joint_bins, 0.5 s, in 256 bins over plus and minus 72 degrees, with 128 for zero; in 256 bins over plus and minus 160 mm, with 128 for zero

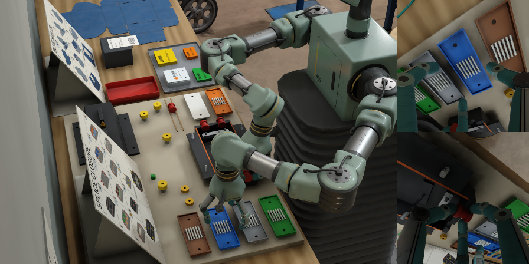R joints 88 -6 -92 104 -141 111 163, 391 136 68, 22 5 -97, -3 100 4, 27, tips 0 -21 145, 18 12 146, -19 11 146. L joints 86 50 -85 100 -129 113 13, 502 287 78, 0 0 -100, 100 0 0, 90, tips 0 53 147, 46 -26 146, -46 -26 146. Torso joints 316. Base. Camera 851 1388 1291, -19 -76 -62, -96 26 -2

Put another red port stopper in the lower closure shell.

128 128 128 128 128 128 128 64 128 124 128 133 131 129 123 130 129 128 128 128 128 128 128 128 162 128 128 128 128 128 128 128 128 128 128 128 128 128
